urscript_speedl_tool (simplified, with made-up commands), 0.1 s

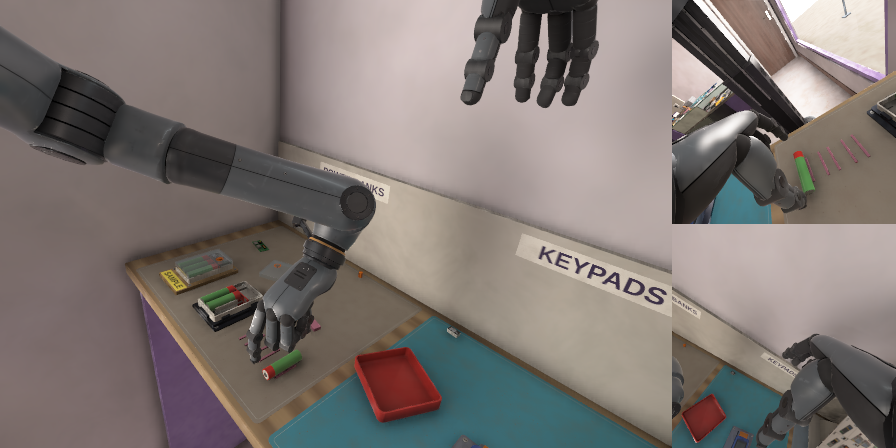R 167 15 369, 0 100 0, 79 0 62, 96, tips 17 -13 122, 29 106 124, 6 107 125, -18 107 121. L -52 396 425, -1 100 0, 63 1 78, 52, tips 16 0 123, 28 -93 125, 6 -44 75, -13 -40 67. Camera 457, 3 42 91, 100 -7 0

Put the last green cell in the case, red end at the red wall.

right: speedl(in_tool([0.000, 0.000, 0.000, 0.00, 0.00, 0.00]), a=5)
right: rq_move(0)
right: set_thumb([0.000, 0.000, 0.000])
right: set_index([0.000, 0.000, 0.000])
right: set_middle([0.000, 0.000, 0.000])
right: set_ring([0.000, 0.000, 0.000])
left: speedl(in_tool([0.005, 0.000, 0.088, 0.00, 0.00, 0.00]), a=5)
left: rq_move(116)
left: set_thumb([0.000, 0.000, 0.000])
left: set_index([0.000, 0.000, 0.000])
left: set_middle([0.000, 0.000, 0.000])
left: set_ring([0.000, 0.000, 0.000])
